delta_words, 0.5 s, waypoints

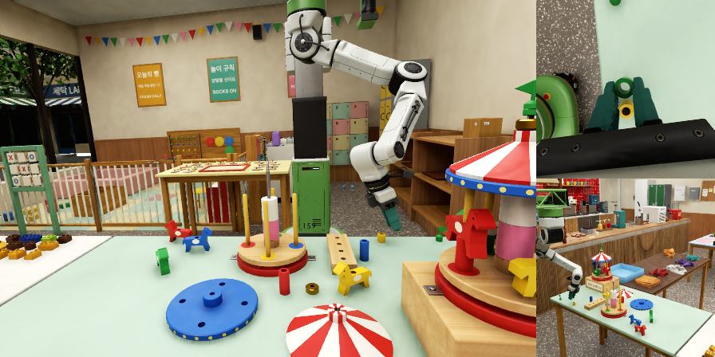R 362 322 818, 37 93 -1, -2 -1 -100, 22. Base. Camera 382, -1 20 98, 100 5 0

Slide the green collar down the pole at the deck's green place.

R left 167 up 97 away 1 cw 33 close 22 B500500500
